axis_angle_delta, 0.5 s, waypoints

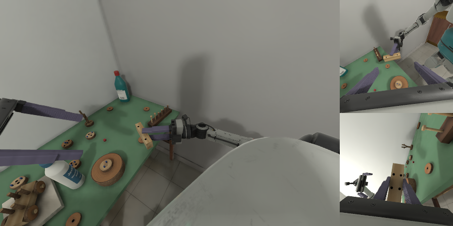R 457 -159 846, 55 84 -1, 0 -1 -100, 43. L 448 34 1013, -9 -74 -67, -99 15 -4, 128. Base. Head -38 42. Camera 137 -51 1264, 59 -45 -67, -61 -79 0

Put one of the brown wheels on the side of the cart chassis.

right position: 0.1 0.1 0.1; rotation: -0.11 0.88 -0.47 0.4; gripper: 3.3
left position: -0.1 0.0 0.0; rotation: 0.10 -0.95 0.29 0.3
base: 0.0 0.0 -6.4
